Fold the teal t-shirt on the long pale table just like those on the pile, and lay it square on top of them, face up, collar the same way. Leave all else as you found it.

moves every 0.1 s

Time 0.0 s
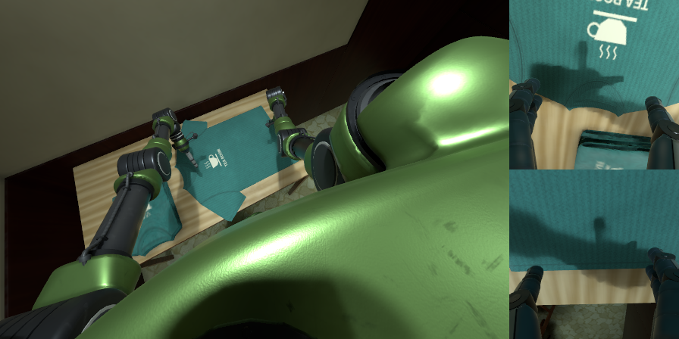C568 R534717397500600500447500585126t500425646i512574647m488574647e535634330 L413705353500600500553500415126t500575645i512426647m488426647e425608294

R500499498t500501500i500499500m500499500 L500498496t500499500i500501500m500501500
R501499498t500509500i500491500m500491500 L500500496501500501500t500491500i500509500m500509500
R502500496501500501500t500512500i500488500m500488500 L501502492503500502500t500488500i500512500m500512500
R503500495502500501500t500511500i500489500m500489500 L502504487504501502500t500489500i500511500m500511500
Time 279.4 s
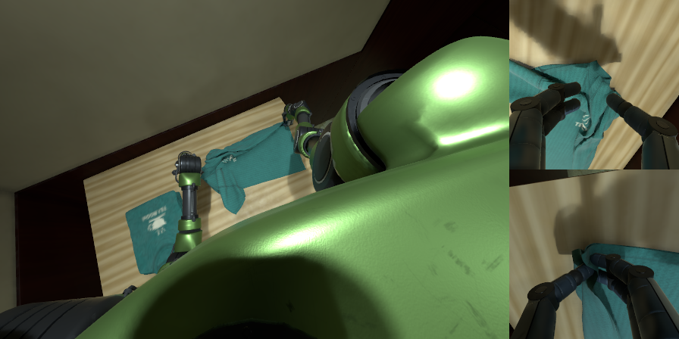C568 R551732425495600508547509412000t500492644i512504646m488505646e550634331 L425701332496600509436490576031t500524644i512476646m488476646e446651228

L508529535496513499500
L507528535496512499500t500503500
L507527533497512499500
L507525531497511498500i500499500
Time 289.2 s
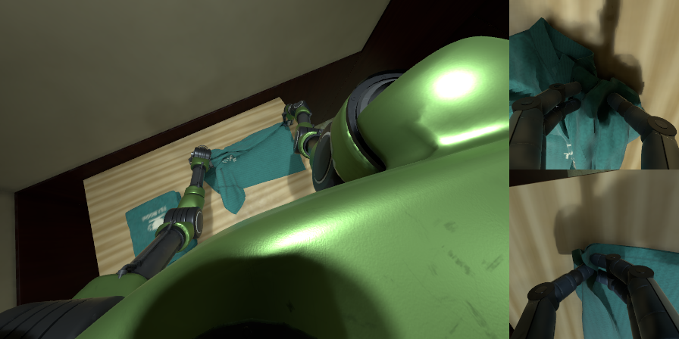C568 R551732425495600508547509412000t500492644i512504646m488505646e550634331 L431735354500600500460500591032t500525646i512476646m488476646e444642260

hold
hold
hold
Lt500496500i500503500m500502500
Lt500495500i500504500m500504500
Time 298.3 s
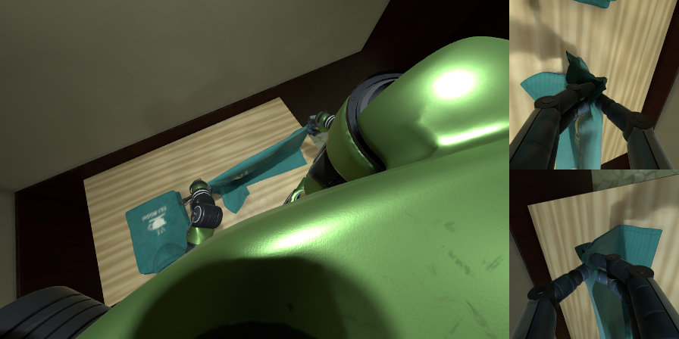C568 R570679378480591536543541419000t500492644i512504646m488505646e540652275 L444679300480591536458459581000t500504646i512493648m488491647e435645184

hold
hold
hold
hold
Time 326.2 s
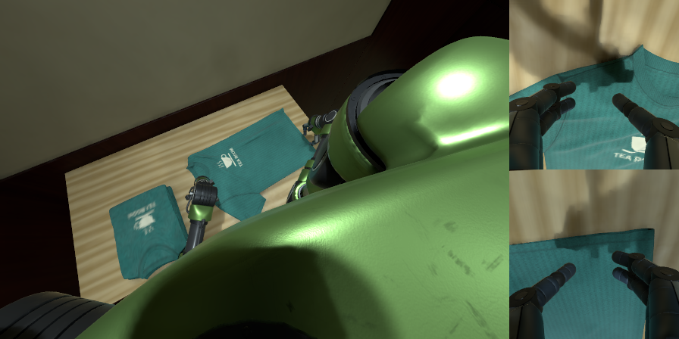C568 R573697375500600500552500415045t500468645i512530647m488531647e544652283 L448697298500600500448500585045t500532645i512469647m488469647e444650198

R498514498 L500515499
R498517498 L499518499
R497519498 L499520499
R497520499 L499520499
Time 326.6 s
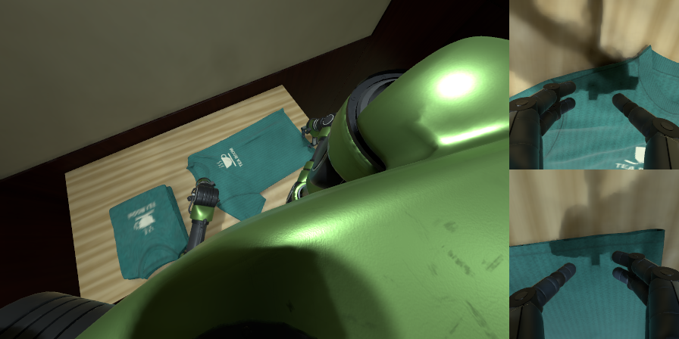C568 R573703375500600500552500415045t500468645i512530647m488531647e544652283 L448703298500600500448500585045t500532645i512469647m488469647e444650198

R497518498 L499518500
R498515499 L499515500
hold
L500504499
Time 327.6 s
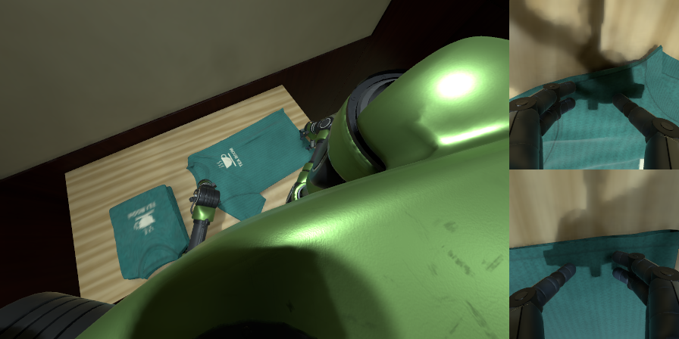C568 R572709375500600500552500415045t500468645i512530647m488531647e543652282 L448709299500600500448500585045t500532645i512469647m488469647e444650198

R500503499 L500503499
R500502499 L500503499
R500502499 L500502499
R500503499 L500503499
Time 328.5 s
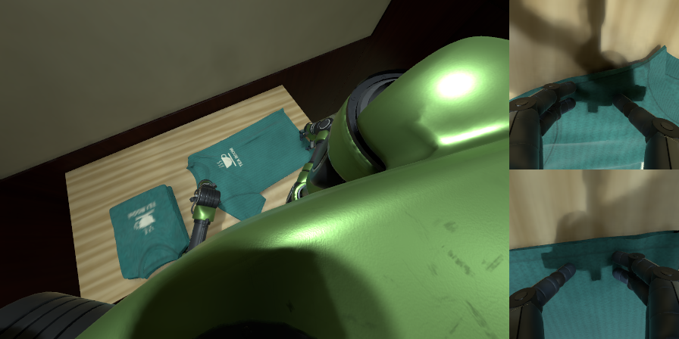C568 R572710375500600500552500415045t500468645i512530646m488530646e544652283 L448710299500600500448500585045t500532645i512470646m488470647e444650199

Rt500501500 L500502499
Li500500499
Ri500501501
hold
Rm500500501
Li500500501
hold
Rt500505500i500495500m500495500 Lt500495500i500504501m500505500
hold
R499502499t500505500i500495500m500495500 Lt500495500i500505500m500505500
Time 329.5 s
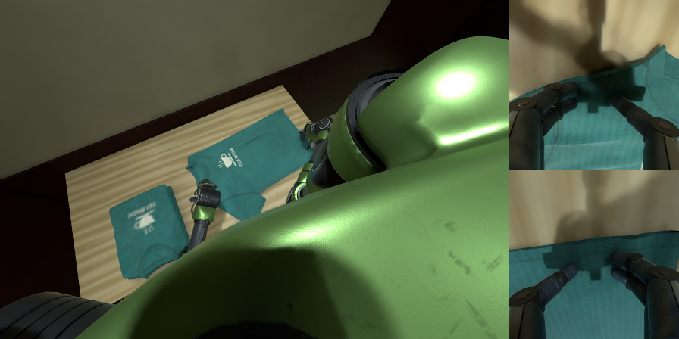C568 R572710375500600500552500415039t500472645i512527647m488528647e544652283 L448710299500600500448500585039t500528645i512472647m488473647e444650199

Rt500505500i500495500m500495500 Lt500495500i500505500m500505500
Rt500505500i500495500m500495500 Lt500495500i500505500m500505500
Rt500505500i500495500m500495500 Lt500495500i500505500m500505500
Rt500505500i500495500m500495500 L499502499t500495500i500505500m500505500
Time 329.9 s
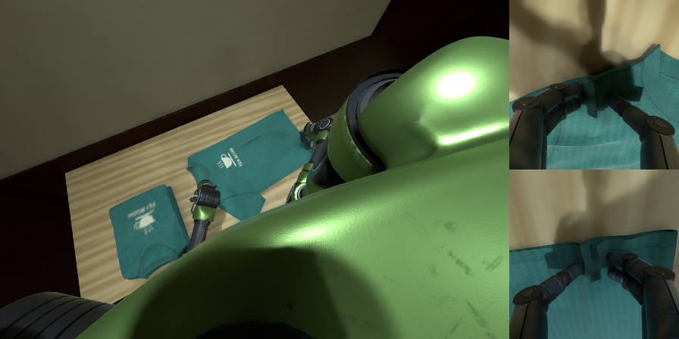C568 R572710375500600500552500415029t500477645i512522646m488523646e543652283 L448710299500600500448500585029t500523646i512477646m488477646e444650199

R500503499t500505500i500495500m500495500 Lt500495500i500504500m500505500
Rt500505500i500495500m500495500 Lt500495500i500504500m500505500
R500502499t500505500i500496500m500495500 Lt500495500i500504500m500505500
Rt500505500i500496500m500495500 Lt500495500i500504500m500505500
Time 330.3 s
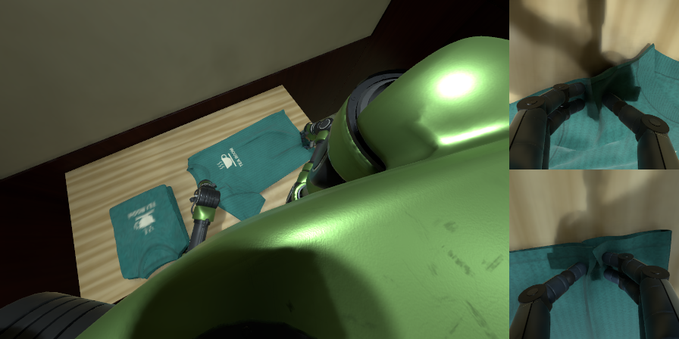C568 R572710375500600500552500415019t500482645i512518646m488518646e544652283 L448710299500600500448500585019t500518646i512481646m488482646e444650199

Rt500505500i500496500m500495500 L500503500t500495500i500504500m500505500
Rt500505500i500496500m500495500 Lt500495500i500504501
Rt500505500i500496500m500495500 L500502499t500495500i500504501m500504501
R499503499t500505500i500496500m500495500 Lt500495500i500504501m500504501
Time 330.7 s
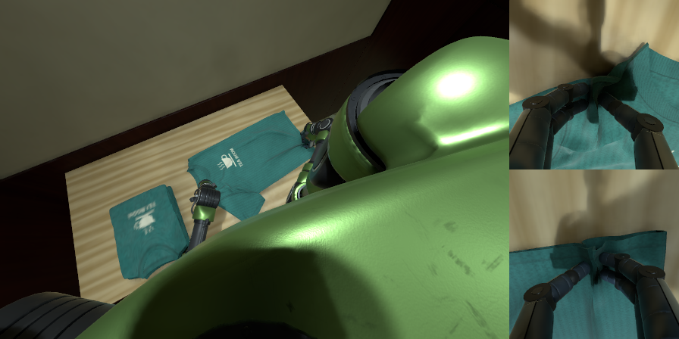C568 R572710375500600501552501415010t500487646i512514646m488514647e543652283 L448710299500600500448500585009t500512646i512485647m488486647e444650199

Rt500505500i500496500m500495500 Lt500494500i500505500m500505500
Rt500505500i500495500m500495500 Lt500494500i500505500m500506500
R500503498t500506500i500495500m500495500 Lt500494500i500505500m500506500
R500503498t500500499i500495500m500495500 Lt500493499i500505500m500506500
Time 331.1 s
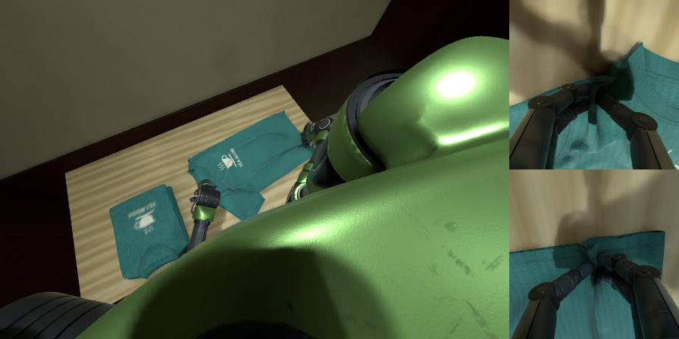C568 R572710375500600501552501415004t500490646i512511647m488510647e544652283 L448710299500600501448500585002t500509647i512489647m488490648e444650199

R500503498i500494500m500494500 Lt500498499i500506500m500502500
Rt500500499i500494499m500493499 Li500507499m500501499
Ri500493499m500493499 L499502499t500494497i500503498m500505498
Rt500501500i500493499m500493499 Lt500490496i500504497m500507497
Rm500499499 Lt500487495i500506497m500509497
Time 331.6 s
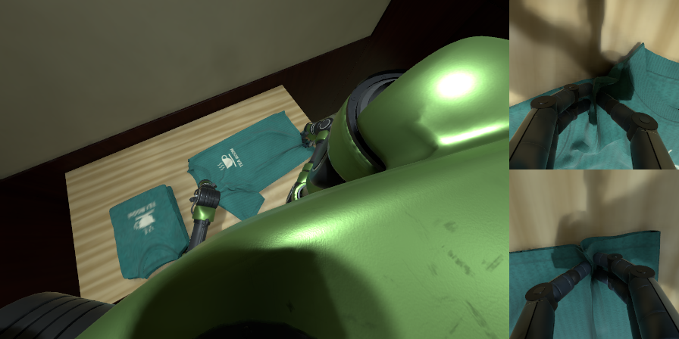C568 R572710375500600500552500415002t500487646i512507647m488506648e543652283 L448710299500600501448500585002t500509647i512490647m488490647e444650199

Rt500503499i500497499m500497499 L500502499t500487495i500508497
R499502499t500507497i500495497m500494497 L500502499i500508497
Rt500510496i500493497m500492497 L500503499
Rt500511496i500492497m500491497
R500503499 L500502499
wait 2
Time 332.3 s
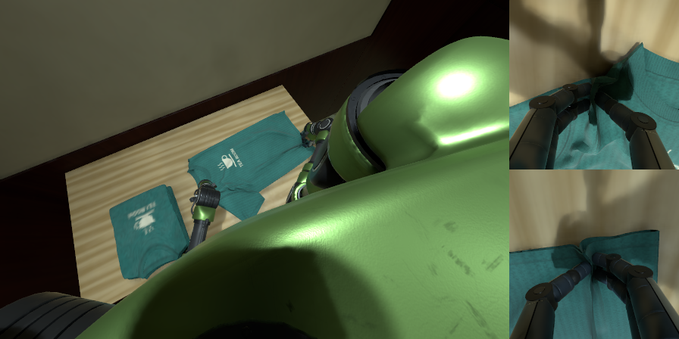C568 R572710375500600500552501415001t500488646i512506647m488505647e544652283 L448710299500600501448500585001t500508647i512490647m488490647e444650199

R500502499m500492496
hold
R500503499
hold
hold
L500503499
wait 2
R498498501501499500500 L498498501500500501500
R497493503502499501500 L497493503501500502500
R495487506503500502500 L496488506503500502500
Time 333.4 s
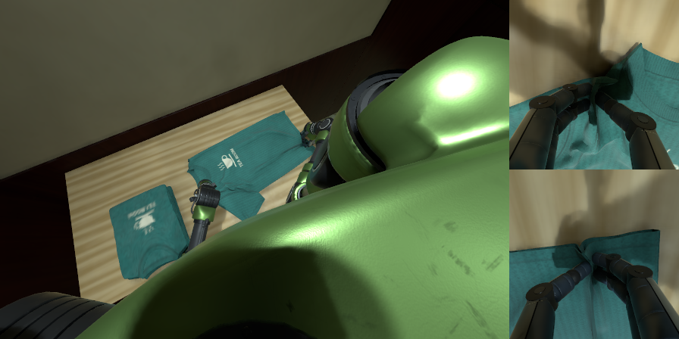C568 R572709375499600501553502415000t500488646i512506647m488505647e543652282 L448709299499600501448499585001t500508647i512490647m488490648e444650199

R495482507503500502500 L495483507504500502500m500510496
R494480508504500502500 L494481507505500503500
R495480508504500502500 L494480507504500503500
R495482507504500502500 L495482506504500503500
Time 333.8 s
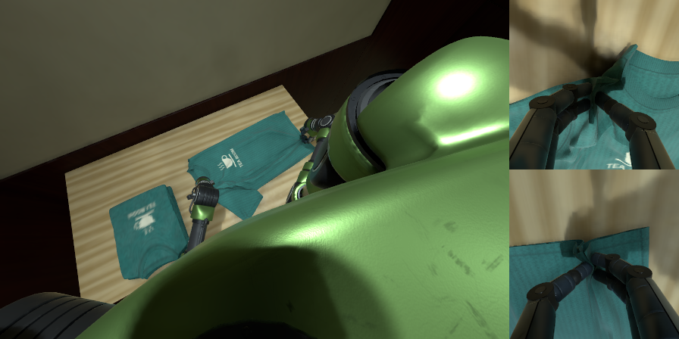C568 R570703378497600506552506415000t500489645i512504647m488505647e544652282 L446703302496600506448493585001t500508647i512490647m488490648e444650199

R496485506503500502500 L496485506503500502500
R497490503 L497491503
R499495501i500494497
R500498500501500500500
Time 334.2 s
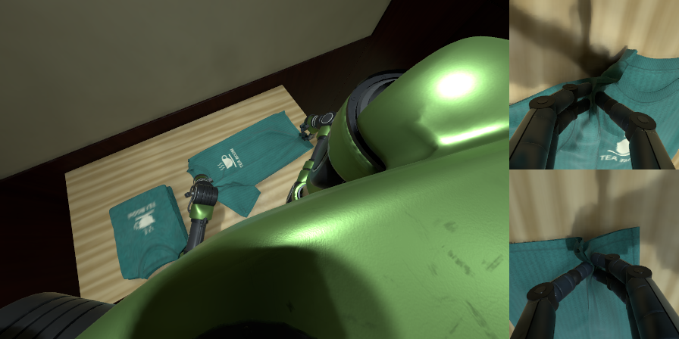C568 R569699380495600508552509415000t500489645i512504647m488505647e544652283 L445699304495600508448490585001t500508647i512490647m488490648e444650199

R500499499 L500499499
hold
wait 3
R500500499
hold
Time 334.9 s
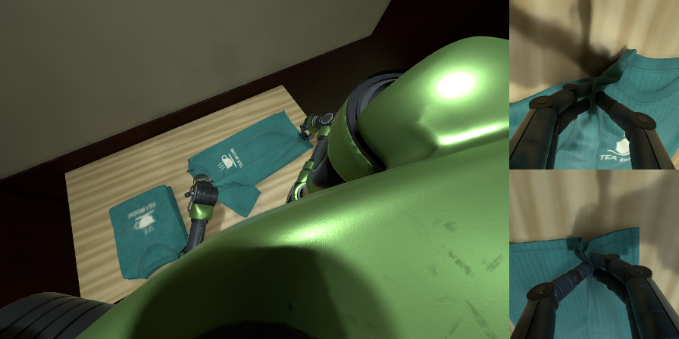C568 R569699380495600509552510415000t500489645i512504647m488505647e544652283 L445699304495600508448490585001t500508647i512490647m488490648e444650199

hold
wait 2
R497489506503500502500t500510495i500493496m500491496 L495489505504500502500t500486494i500509497m500511496
R493478513506500503500t500515493i500489494m500487494 L491479511507500503500t500481491i500513495m500515494
R490471518508500504500t500516492i500488494m500486494 L488471516508500504500t500481490i500514494m500516493
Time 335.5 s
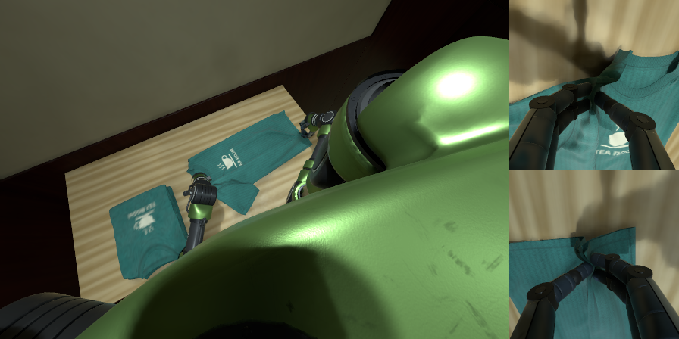C568 R567695383493599513552514416000t500490645i512504646m488504647e544652283 L443695306493599513448485584000t500507647i512490647m488490648e444650199

R489469519509500505500 L487470517508500504500t500481490
R489470519509500505500 L487470518508500505500
R489470519509500505500 L487471518509500505500
R489472519508500504500 L487472518509500505500
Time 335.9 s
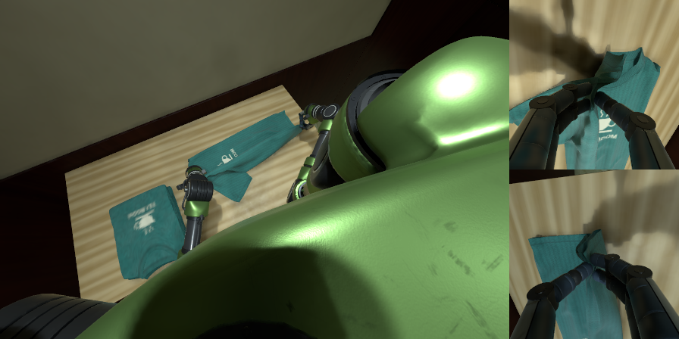C568 R563685390488597523551526418000t500490645i512504646m488504647e545651285 L438685313487597522449474582000t500508647i512490647m488490647e445650201

R489472519508500504500 L487473518509500505500
R488473519508500504500 L487474518508500504500
R488474519508500505500 L487474519508500504500
R487475520508500505500 L487475519508500504500
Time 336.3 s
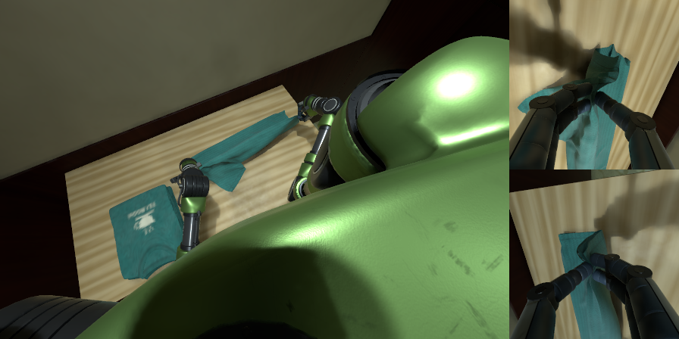C568 R559676398483593531549536421000t500490645i512503646m488504647e546651288 L434676320483593531451464579000t500508647i512490647m488490647e446651205

R487475520508499504500 L486475519508500504500
R487474521508500504500 L486475521508500504500
R486474521508500504500 L486475521508500505500
R486476521508500504500 L486476521508500505500
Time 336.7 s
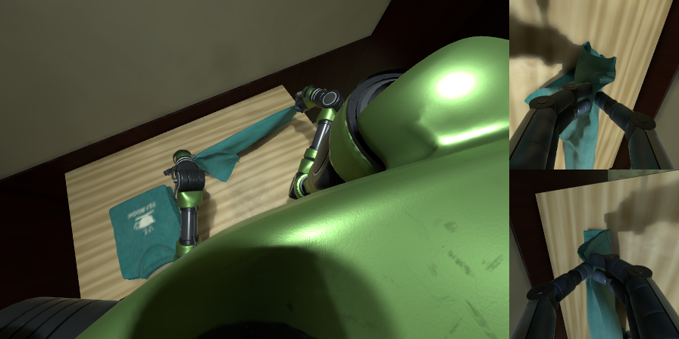C568 R554668405479589540548545424000t500490645i512503646m488504647e546651292 L429667328478589540453454576000t500508647i512490647m488490647e447652209

R486477521508500504500 L486477521508500504500
R486478521508500504500 L486479521508500504500
R486480520507500504500 L486480520507500504500
R487482519506500503500 L487483519506500503500
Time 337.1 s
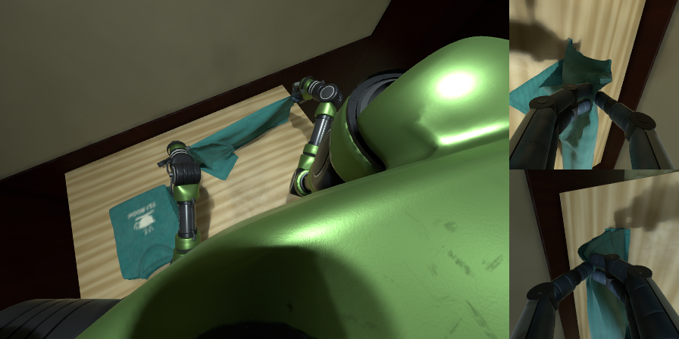C568 R549661413474584547546553429000t500490645i512503646m488504647e547650295 L424660336474584547456446572000t500508647i512490647m488491647e447652215

R488484518505500503500 L488485518505500503500
R489487516504500502500 L489487517504500502500
R489488515504500502500 L490488515504500502500
R490489514504500502500 L490490514
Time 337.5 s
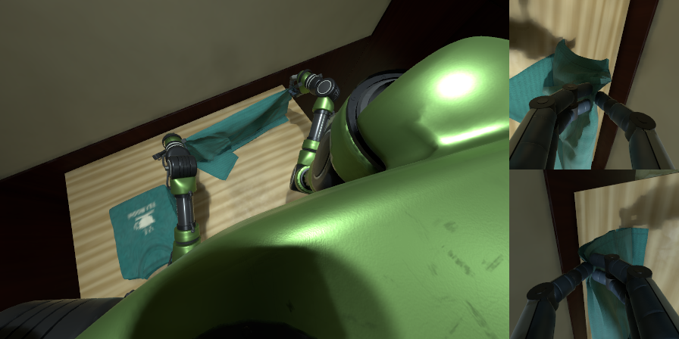C568 R545656419472581551544558431000t500490645i512503646m488504647e547649299 L420656342472581551457442569000t500508647i512490647m488491647e447652220

R490490513503500502500 L490491513503500501500
R491491513 L491492512503499501500
R492492512502500501500 L492493512
R493494511 L493494511502500501500
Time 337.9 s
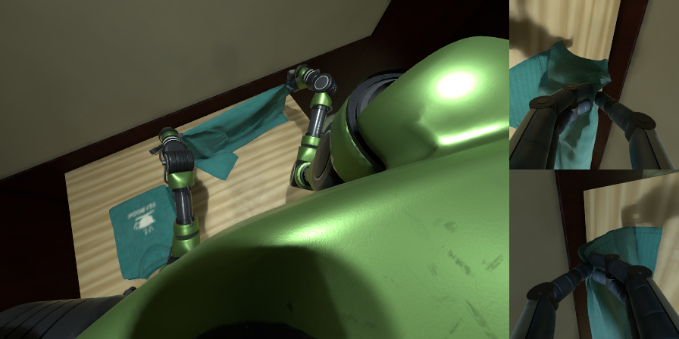C568 R542654424471580553543560433000t500490645i512503646m488504647e547648303 L417653347471580553457440567000t500508647i512490647m488491647e447652225

R493495509 L493496510
R495497506501500500500 L495497506
hold
hold
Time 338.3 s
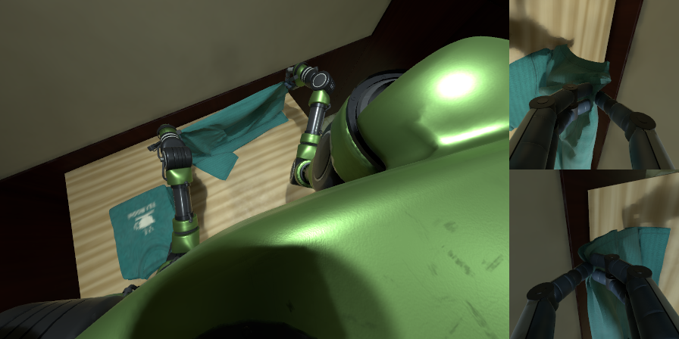C568 R541653427471579553543561433000t500490645i512503646m488504647e547647305 L416653349470579554458439567000t500508647i512490647m488491647e446651227

hold
hold
hold
hold
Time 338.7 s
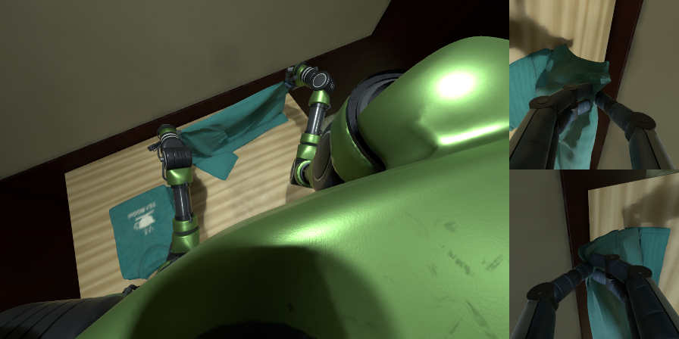C568 R541653427471579554543561433000t500490645i512503646m488504647e547647305 L416653349470579554458439567000t500508647i512490647m488491647e446651228

L499500497
hold
hold
hold
